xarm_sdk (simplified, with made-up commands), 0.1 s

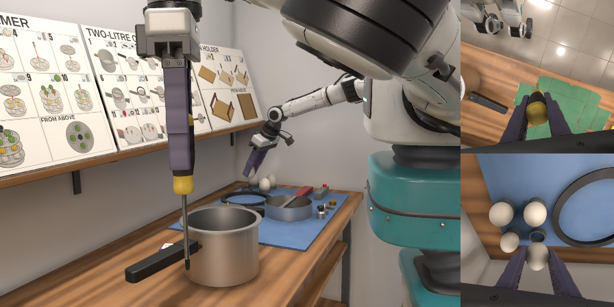R 524 -699 87, 46 -19 -87, 38 93 0, 41. L 382 330 328, 0 0 -100, -26 97 0, 29. Base. Camera 194 789 412, 26 -95 -16, -97 -26 -3
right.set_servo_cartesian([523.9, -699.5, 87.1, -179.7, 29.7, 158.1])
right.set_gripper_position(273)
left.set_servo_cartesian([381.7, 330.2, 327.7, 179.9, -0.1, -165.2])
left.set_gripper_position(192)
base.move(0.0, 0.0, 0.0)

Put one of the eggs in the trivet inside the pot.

right.set_servo_cartesian([509.0, -678.5, 118.1, -180.2, 29.5, 160.8])
right.set_gripper_position(256)
left.set_servo_cartesian([381.6, 330.0, 328.4, 179.9, -0.1, -165.2])
left.set_gripper_position(1)
